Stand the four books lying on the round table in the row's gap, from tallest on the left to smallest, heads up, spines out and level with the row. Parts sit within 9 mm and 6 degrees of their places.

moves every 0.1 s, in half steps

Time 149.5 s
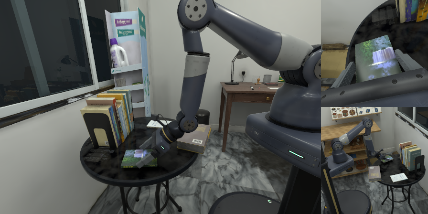C518 R478590371423563494491499600097e526468373

R536498454498442501500
R539498454500442500500
R537498453500442500500
R537500456498442501500
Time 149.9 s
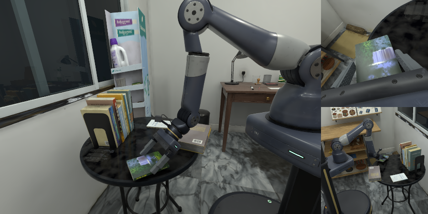C518 R486590361432563461451500587097e528468382

R533506461498450501500
R529512469500460500500
R519518481500474500500
R510520493500488500513
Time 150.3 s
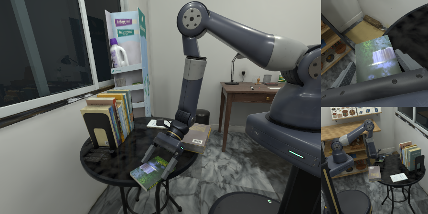C518 R491593355444562445430500572097e528471386

R503514498
hold
hold
hold
hold
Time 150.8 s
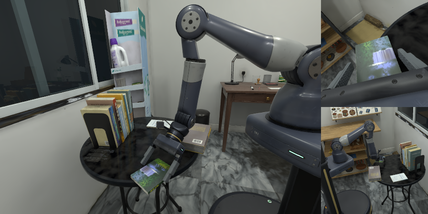C518 R491594355444562445430500571110e527473386

R500484500500504503500
R502466499503508508460
R508460494510520520460
R516462488516532533460
